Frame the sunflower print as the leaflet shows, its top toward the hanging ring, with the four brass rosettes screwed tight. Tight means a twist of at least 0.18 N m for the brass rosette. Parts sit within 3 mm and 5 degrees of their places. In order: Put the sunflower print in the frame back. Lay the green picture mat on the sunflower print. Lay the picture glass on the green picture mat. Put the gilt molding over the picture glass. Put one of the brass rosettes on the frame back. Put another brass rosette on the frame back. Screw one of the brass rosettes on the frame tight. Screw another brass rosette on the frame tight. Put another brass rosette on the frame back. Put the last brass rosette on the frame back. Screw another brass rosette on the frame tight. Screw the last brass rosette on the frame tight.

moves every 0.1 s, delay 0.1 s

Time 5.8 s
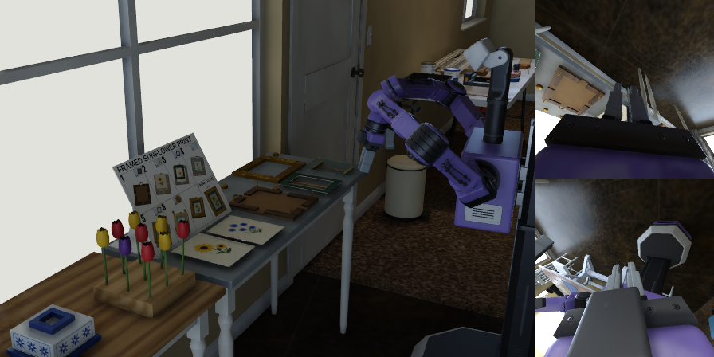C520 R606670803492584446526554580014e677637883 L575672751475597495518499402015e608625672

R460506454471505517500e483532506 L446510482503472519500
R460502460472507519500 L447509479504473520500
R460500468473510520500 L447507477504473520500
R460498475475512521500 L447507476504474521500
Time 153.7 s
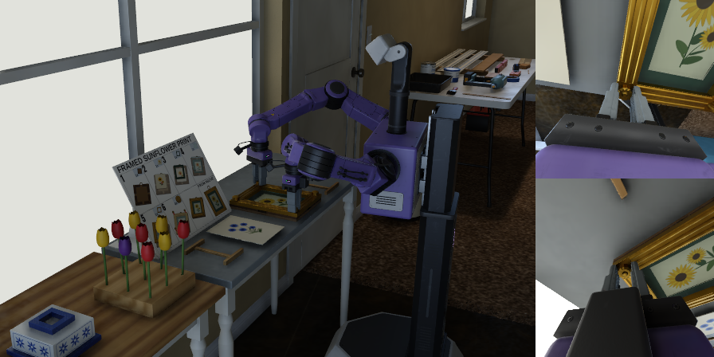C520 R492712830500600499557499418024e563636871 L523712765500600500554500584024e536642684

R499501501500568500500 L500501499500568500500
R499501501501568500500e501494493 L500501499500568500500
R499501501501568499500 L500501499499568500500
R499501501500568499500 L500501499499568500500
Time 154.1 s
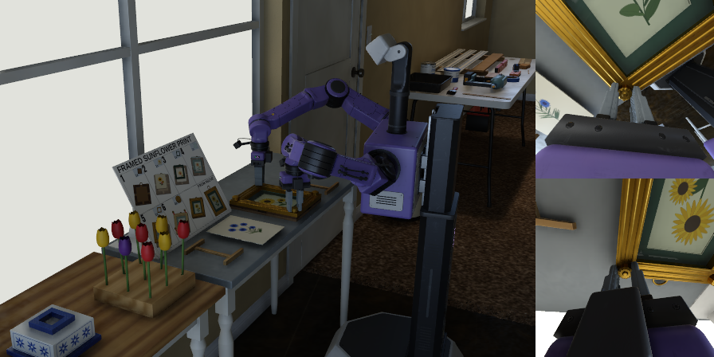C520 R492712830500600499464499407024e563633868 L523712765500600500600500503024e537640684

R499501501501568499500 L500501499499567500500
R499501501501568500500e501492491 L500501499499567499500
R499501502501567500500 L500501499499568499500
R500501502501567499500 L500501499499568499500
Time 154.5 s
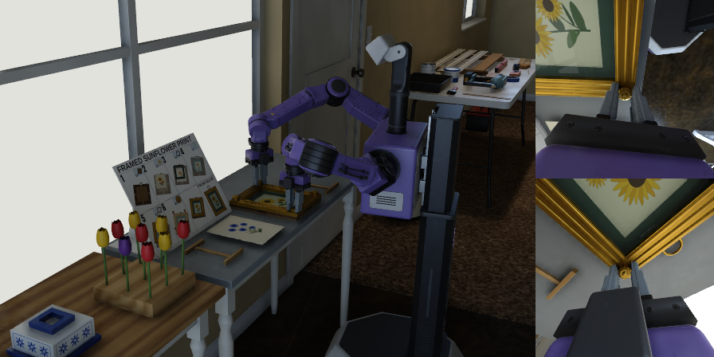C520 R492712830500600499406500467024e564631866 L523712765500600500568500427024e537639685

R500501502501568499500 L500501499500568499500
R500501502501568499500e502493488 L500501499499568499500
R500501501501568499500 L500501499499568500500
R500501501500565499500 L500501499499564500500
